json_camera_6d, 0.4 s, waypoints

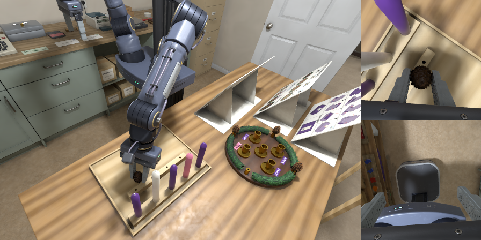R -442 -376 774, -8 71 70, -71 -53 46, 110. L -133 180 580, -17 86 47, -94 -28 17, 31. Base. Camera 643, 9 -71 -69
{"right": {"position": [-0.442, -0.376, 0.774], "rotation": [-0.696, 0.458, -0.553, -0.713, -0.532, 0.457], "gripper": 0.110}, "left": {"position": [-0.133, 0.180, 0.580], "rotation": [-0.284, 0.415, -0.864, -0.943, -0.284, 0.174], "gripper": 0.031}, "base": [0.000, 0.000, 0.000]}

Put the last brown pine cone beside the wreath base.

{"right": {"position": [-0.441, -0.376, 0.775], "rotation": [-0.696, 0.457, -0.554, -0.713, -0.531, 0.458], "gripper": 0.110}, "left": {"position": [-0.031, 0.102, 0.653], "rotation": [-0.115, 0.456, -0.882, -0.986, -0.162, 0.044], "gripper": 0.000}, "base": [0.000, 0.000, 0.000]}
